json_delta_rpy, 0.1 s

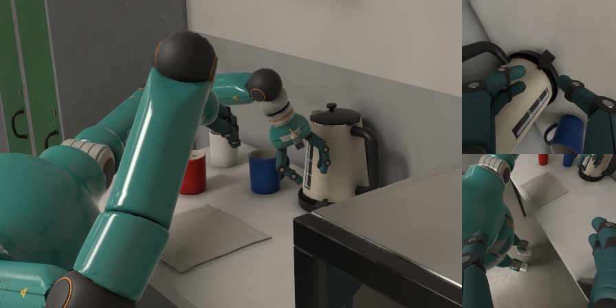R 332 -51 395, -24 73 -64, 95 31 -1, 126, tips 0 -75 146, 12 74 147, -12 74 147. L 456 519 126, 37 25 -90, -86 -28 -43, 40, tips 0 32 146, 12 -25 147, -12 -25 147. Camera 619 -1069 743, -20 92 -34, 98 19 -5

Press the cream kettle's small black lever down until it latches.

{"left": {"position": {"x": 4.5, "y": 2.8, "z": -10.0}, "grip": 0.24, "thumb": {"thumb_x": 0.0, "thumb_y": -1.6, "thumb_z": 0.0}, "index": {"index_x": 0.0, "index_y": 1.4, "index_z": 0.0}, "middle": {"middle_x": 0.0, "middle_y": 1.4, "middle_z": 0.0}}}
